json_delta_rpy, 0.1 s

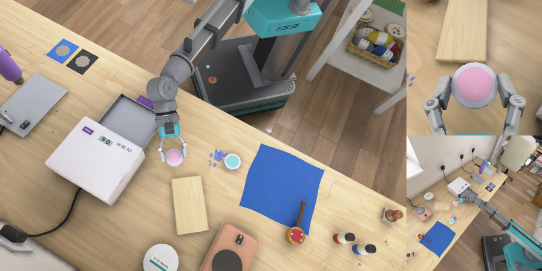R 581 655 58, 3 83 -56, 100 -3 0, 50. Camera 643 918 827, -19 -36 -91, -96 28 9

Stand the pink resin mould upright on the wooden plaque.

{"arm": {"position": {"x": -3.3, "y": 21.5, "z": 0.0}, "rotation": {"roll": 0.0, "pitch": 0.0, "yaw": -1.3}, "grip": 0.58}}
